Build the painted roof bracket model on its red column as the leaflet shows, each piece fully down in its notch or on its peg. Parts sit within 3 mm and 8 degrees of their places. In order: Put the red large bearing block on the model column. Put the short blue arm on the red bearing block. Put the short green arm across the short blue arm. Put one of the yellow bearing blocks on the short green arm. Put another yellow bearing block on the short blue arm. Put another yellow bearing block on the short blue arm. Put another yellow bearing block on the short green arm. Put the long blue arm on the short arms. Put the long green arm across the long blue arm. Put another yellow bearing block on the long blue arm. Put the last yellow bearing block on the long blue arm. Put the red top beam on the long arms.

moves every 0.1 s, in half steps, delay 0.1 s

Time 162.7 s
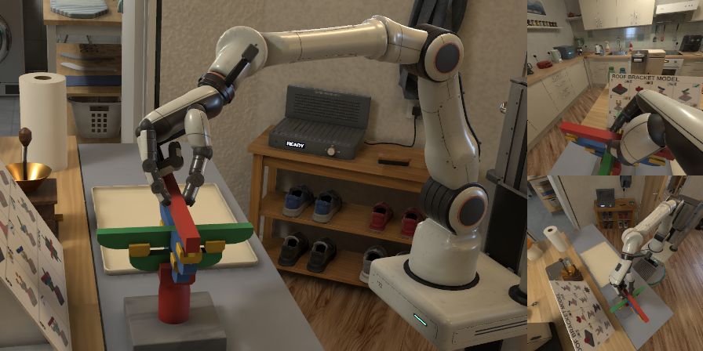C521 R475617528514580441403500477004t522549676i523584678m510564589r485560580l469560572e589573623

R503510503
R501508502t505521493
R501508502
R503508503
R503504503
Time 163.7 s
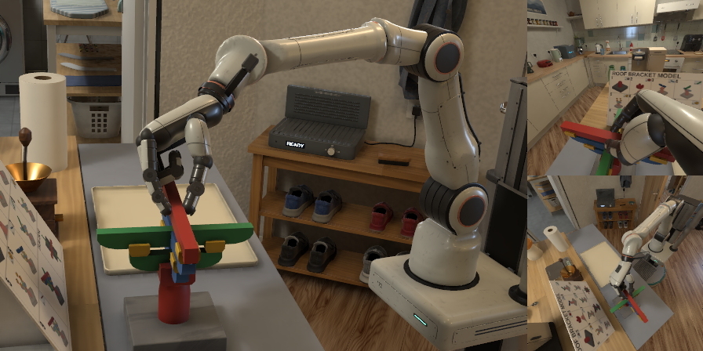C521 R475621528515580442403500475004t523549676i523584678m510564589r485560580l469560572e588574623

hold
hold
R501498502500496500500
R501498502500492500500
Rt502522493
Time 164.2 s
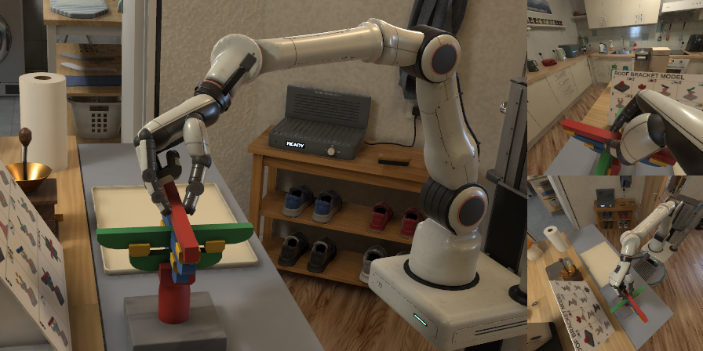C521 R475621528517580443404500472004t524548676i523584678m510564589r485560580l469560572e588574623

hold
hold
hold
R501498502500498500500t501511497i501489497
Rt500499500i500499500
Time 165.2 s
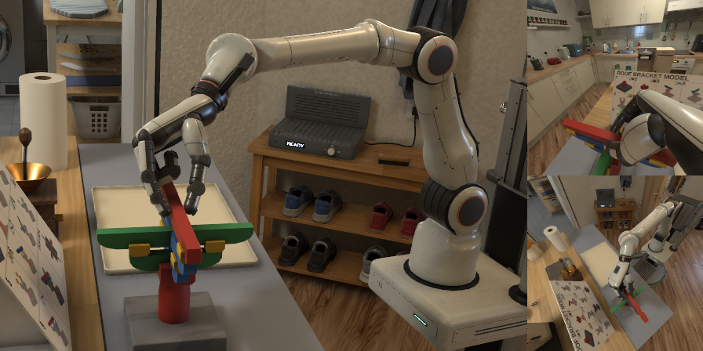C521 R475621528519580443405500469008t523546677i523587679m510564589r485560580l469560572e586574623

R500494503t499487500i499513500m500499506r500498505l500498504
R500482503t499483500i499517500m499498511r500498510l501497508
R501464504t499487500i499513500m499500507r501498507l500500505
R504440507t499492500m499500508r500500505l501499503
R503424516m500500506r500500503l501500502
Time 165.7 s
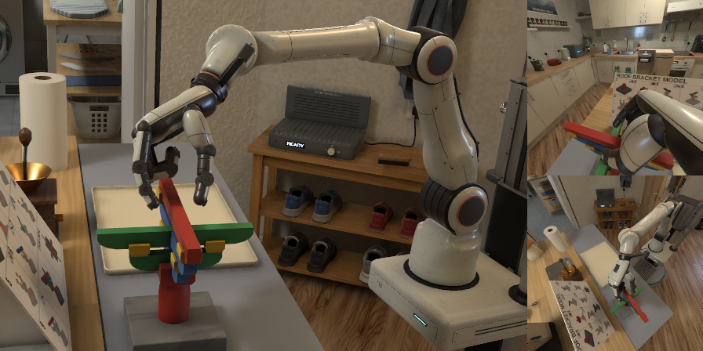C521 R475614529518580443405500469036t522527677i521606678m509562601r486558590l469557580e586574623

R504422541m500500503r500500503l501500502
R505430567m500500502l500500502
R505442585m500500501r500499502l500500503
R506458593r500499502
R507472594
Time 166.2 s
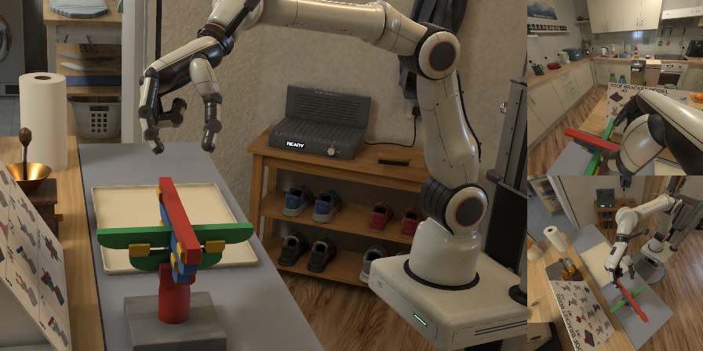C521 R476597546518580443405499469037t521526677i521607678m509562605r486557593l469556584e590572628

R507486584l501499501
R505500564
R506510540
R503512519
hold
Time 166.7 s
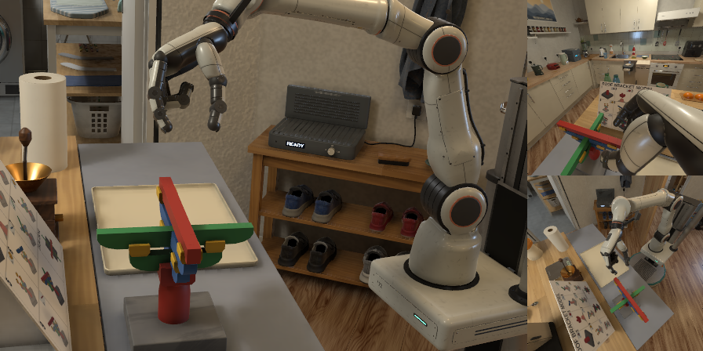C521 R477597561518580443405499469037t521526677i521607678m509562605r486557594l470555585e594571632

R503500500
R503500500500500500500
hold
hold
hold
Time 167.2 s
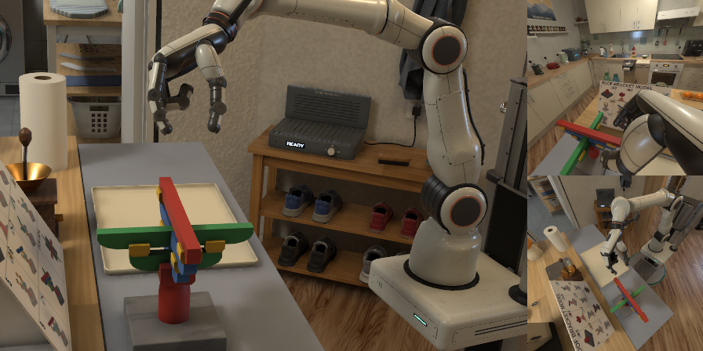C521 R477597561518580443405500469037t521526677i521607678m509562605r486557594l470555585e593571632

hold
hold
hold
hold
hold
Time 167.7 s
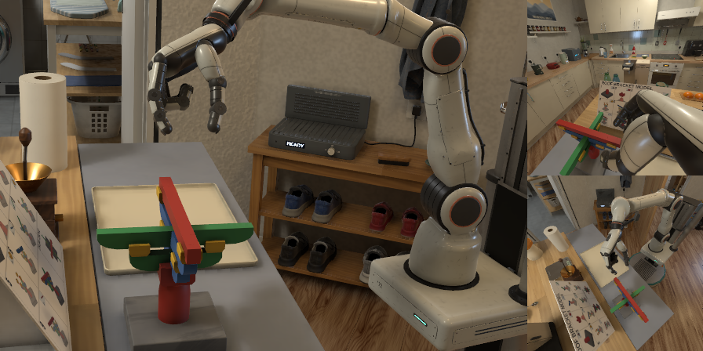C521 R477597561518580443405500469037t521526677i521607678m509562605r486557594l470555585e593571632

hold
hold
hold
hold
hold
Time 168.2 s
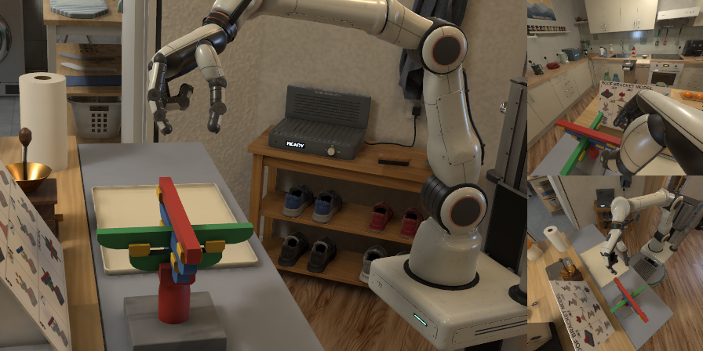C521 R477597561518580443405500469037t521526677i521607678m509562605r486557594l470555585e593571632

done
